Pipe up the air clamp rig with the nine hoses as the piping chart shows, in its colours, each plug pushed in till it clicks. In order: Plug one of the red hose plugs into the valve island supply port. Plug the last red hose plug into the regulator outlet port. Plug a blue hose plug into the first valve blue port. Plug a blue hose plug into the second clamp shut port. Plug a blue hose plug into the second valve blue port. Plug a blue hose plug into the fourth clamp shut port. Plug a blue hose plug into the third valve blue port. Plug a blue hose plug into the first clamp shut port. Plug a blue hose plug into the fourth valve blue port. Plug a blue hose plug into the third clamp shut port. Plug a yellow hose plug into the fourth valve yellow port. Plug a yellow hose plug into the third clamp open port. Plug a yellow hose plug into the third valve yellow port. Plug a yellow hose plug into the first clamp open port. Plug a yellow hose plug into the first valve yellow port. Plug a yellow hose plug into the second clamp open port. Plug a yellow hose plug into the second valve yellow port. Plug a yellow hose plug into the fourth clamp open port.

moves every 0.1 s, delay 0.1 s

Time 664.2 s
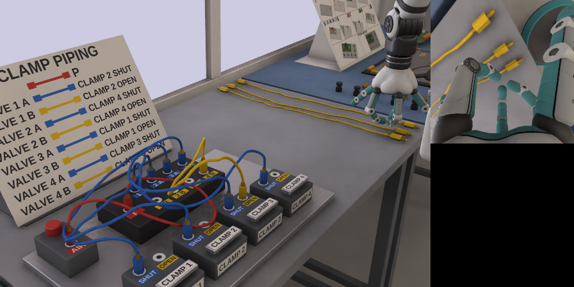C527 R607631536500600500437500422018t500483632i611464631m510514633r490514633l388464629e613478490

R498515496
R498514497500501500500
R499512497
R499510498
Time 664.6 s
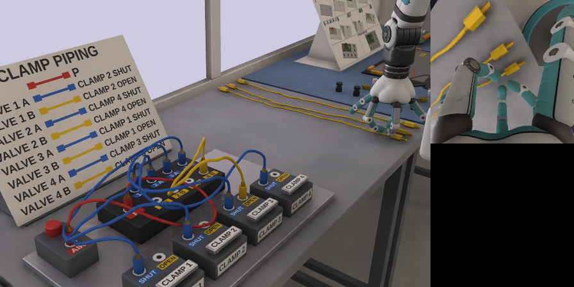C527 R607637535500600500437500423018t500483632i611464631m510514633r490514633l388464629e612483493

R499506498
R498502496
R498501495
R498500496
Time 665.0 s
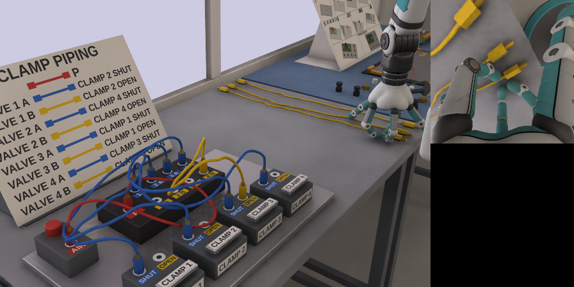C527 R606640534500600500437500423018t500483632i611464631m510514633r490514633l388464629e611484494

R499502497
R500503498
R500502499
hold
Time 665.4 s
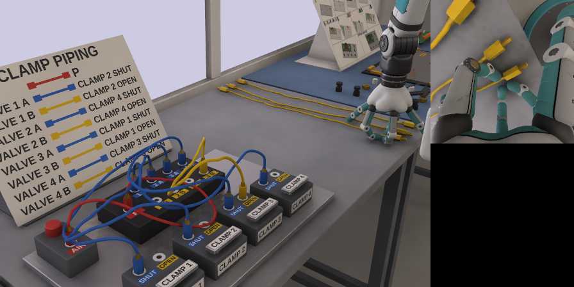C527 R605641533500600500437500423018t500483632i611464631m510514632r490514632l388464629e611484494

Rt500501500i501500499m499499500r501499500
Rt500505500m497497500r503496500
hold
Rt500504501m497497501
